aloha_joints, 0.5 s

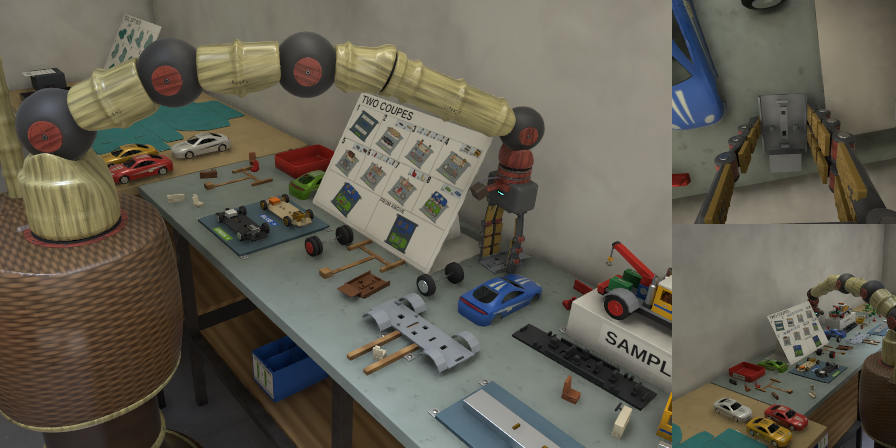R joints 31 66 10 36 2 67 -23, 755 -421 22, 2 3 -100, 15 99 3, 54. Torso joints 192. Base. Camera -158 -1096 647, 52 72 -46, 81 -58 1
[0.538, 1.160, 0.175, 0.627, 0.037, 1.168, -0.401, 0.41, 0.192, 0.000, 0.000, 0.000]

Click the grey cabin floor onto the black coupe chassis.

[0.539, 1.139, 0.171, 0.635, 0.037, 1.184, -0.401, 0.26, 0.192, 0.000, 0.000, 0.000]
